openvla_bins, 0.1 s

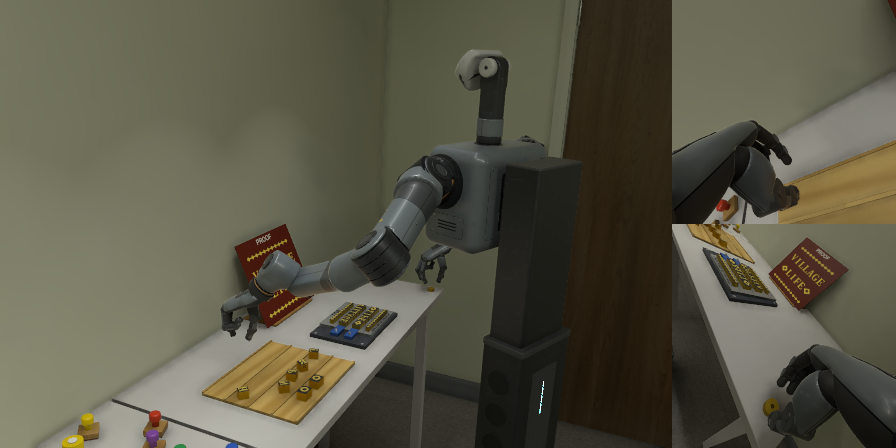R 343 197 2181, -1 97 26, -100 1 -7, 33, tips 16 22 124, 26 72 125, 6 71 124, -13 40 67. L -242 276 1530, -5 96 28, 97 11 -19, 16, tips 16 -24 123, 25 -68 125, 6 -44 75, -13 -40 66. Base. Camera 1613, 2 -96 -27

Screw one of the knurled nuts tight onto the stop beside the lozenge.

128 135 130 128 128 128 88 128 128 128 128 128 128 128 128 128 128 128 128 128 128 128 128 128 128 43 128 128 128 128 128 128 128 128 128 128 128 128 128 128 128
